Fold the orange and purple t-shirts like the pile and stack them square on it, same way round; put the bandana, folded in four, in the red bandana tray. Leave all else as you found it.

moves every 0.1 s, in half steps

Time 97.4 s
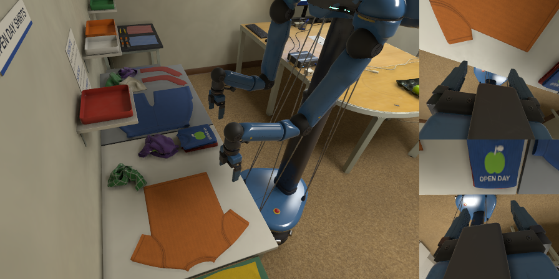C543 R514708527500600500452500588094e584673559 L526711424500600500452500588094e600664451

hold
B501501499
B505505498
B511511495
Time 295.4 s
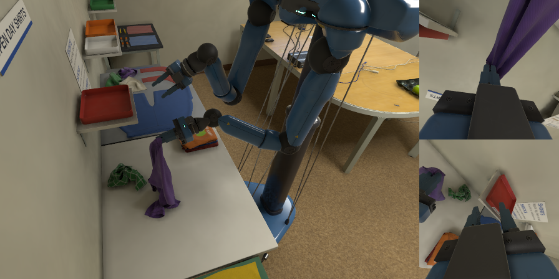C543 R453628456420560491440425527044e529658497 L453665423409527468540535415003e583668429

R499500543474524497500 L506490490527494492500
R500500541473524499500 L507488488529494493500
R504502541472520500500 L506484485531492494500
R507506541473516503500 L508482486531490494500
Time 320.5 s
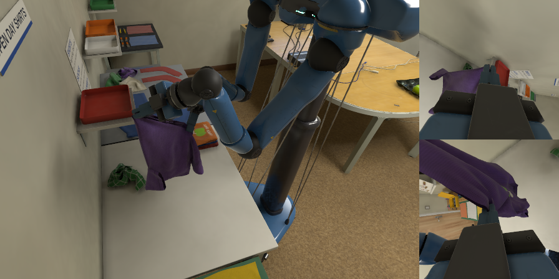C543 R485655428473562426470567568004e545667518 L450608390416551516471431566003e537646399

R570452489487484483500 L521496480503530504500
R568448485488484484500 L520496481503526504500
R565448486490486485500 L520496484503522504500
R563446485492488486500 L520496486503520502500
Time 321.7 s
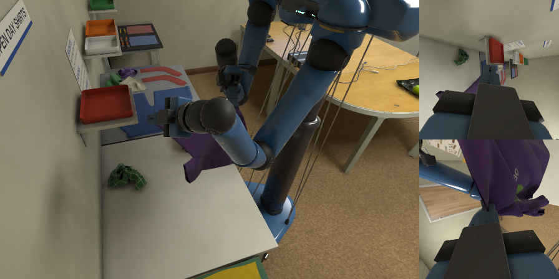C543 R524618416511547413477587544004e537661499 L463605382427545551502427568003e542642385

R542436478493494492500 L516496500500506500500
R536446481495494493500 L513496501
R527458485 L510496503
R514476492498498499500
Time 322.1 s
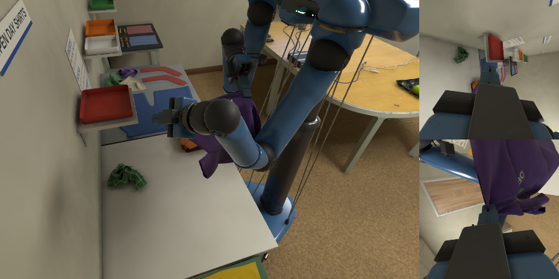C543 R531606412517544412479589540004e534655488 L466605382429545553504427568003e543642384

R505490498498498499500
hold
R499500502
L500500500
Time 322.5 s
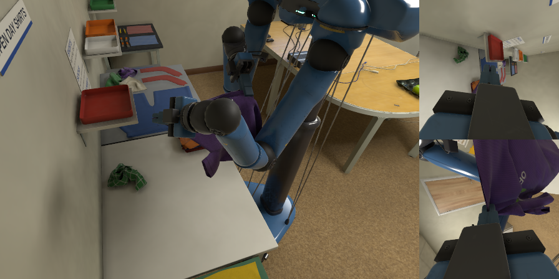C543 R532605412517543412479589540004e534655487 L466605382429546553504427568003e543642384

L500500500501500503500
hold
L501498498500500500500
hold
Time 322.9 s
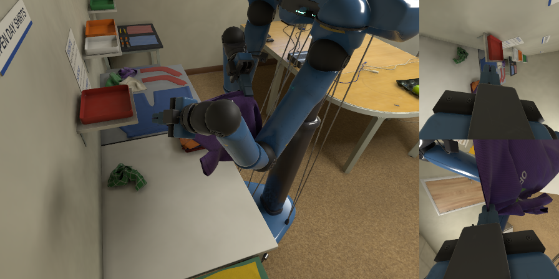C543 R532605412517543412479589540004e534655488 L466605382428545554505427568003e543642384

hold
L499500502
hold
hold
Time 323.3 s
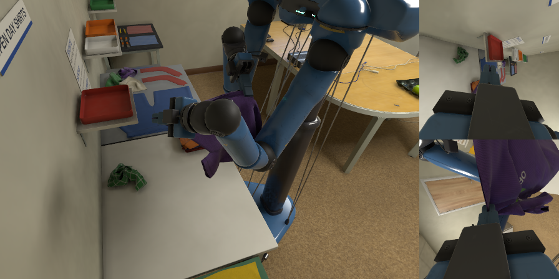C543 R532605412517543412479589540004e534655488 L466605382429545554505427568003e543642384

hold
hold
hold
hold
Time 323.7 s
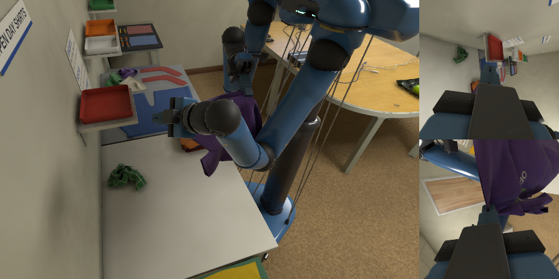C543 R532605412517543412479589540004e534655488 L466605382429545554505427568003e543642384

hold
hold
hold
hold
hold
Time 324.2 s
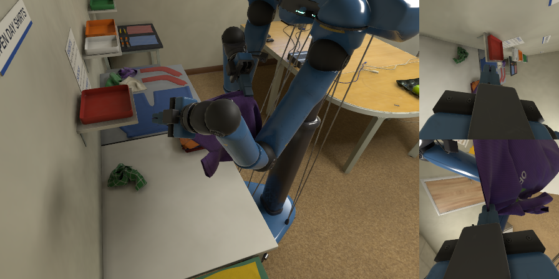C543 R532605412517543412479589540004e534655488 L466605382429545554505427568003e543642384

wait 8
B499504500
B500513500
B500525499
B501535499
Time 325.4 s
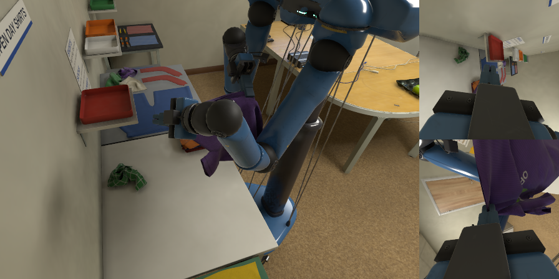C543 R533605409517543411480590539004e536655483 L467604379429546553504427568003e545642379

B500542500
B500546500
B500548500
B501546499
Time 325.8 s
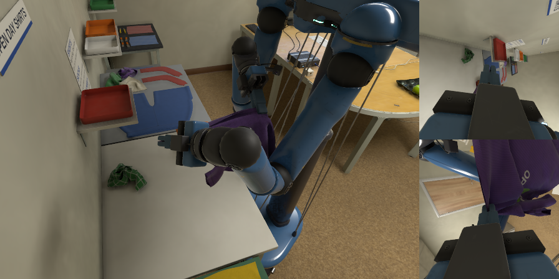C543 R540605387517544412479589540004e542655464 L474605358429545554505426568003e551642360

B501540499
B500533500
B500524500
B500513500
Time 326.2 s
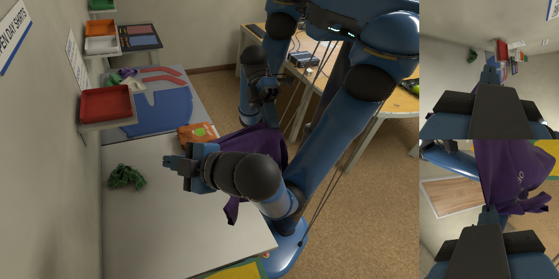C543 R544605372517544412479589540004e547655449 L478605343429545554505426568003e555642345

hold
hold
hold
hold
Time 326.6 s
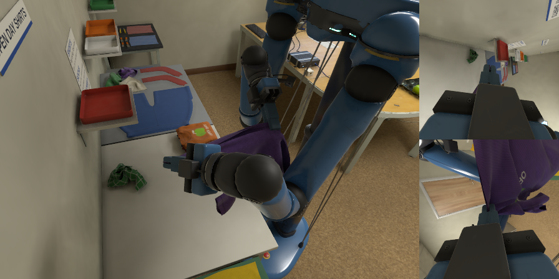C543 R544605373517543411480589540004e547655449 L478605344429545554505427568003e556642345

hold
hold
hold
hold
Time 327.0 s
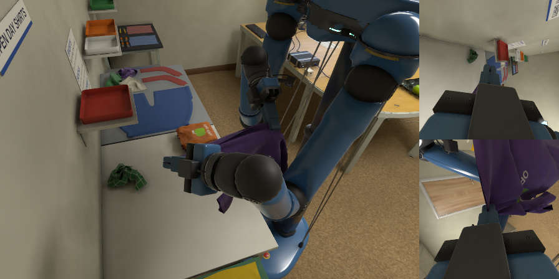C543 R544605372517543412479589540004e547655449 L478605343429545554505427568003e556642345

hold
hold
hold
hold
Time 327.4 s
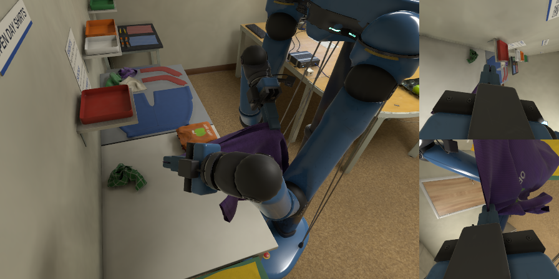C543 R544605373517543411480589540004e547655448 L478605344429545554505427568003e556642344

hold
hold
hold
hold
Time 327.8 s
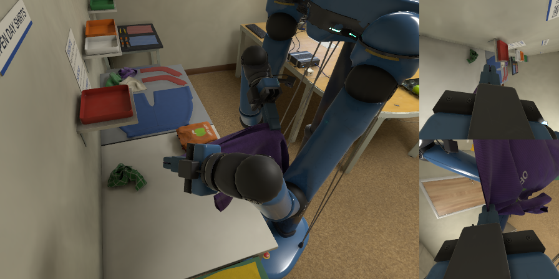C543 R544605372517543412480589540004e547655448 L478605343429545554505427568003e556642344

R501504503 L501504503
R501516503e500518500 L501516503e500518500
R500532500e499532497 L500530500e498532499
R501542498e500542500 L499542497e500542500
